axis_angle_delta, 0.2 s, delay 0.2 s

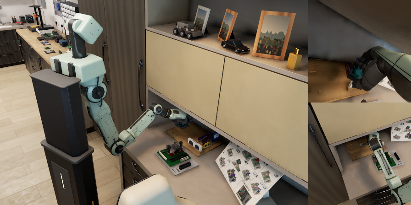R 647 -233 187, 38 -16 -91, 57 -74 37, 53, tips 18 20 149, 30 91 150, 8 92 150, -13 51 68. Base. Camera -702 -895 1148, 73 49 -47, 56 -83 1

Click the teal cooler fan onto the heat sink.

position: -1.7 -0.1 -0.2; rotation: 0.30 -0.01 -0.96 7.9; gripper: 3.8; thumb: 0.3 3.7 -1.0; index: -0.2 -1.9 -0.4; middle: 0.0 -1.8 -0.5; ring: 0.0 -0.1 0.0
base: 0.0 0.0 0.0
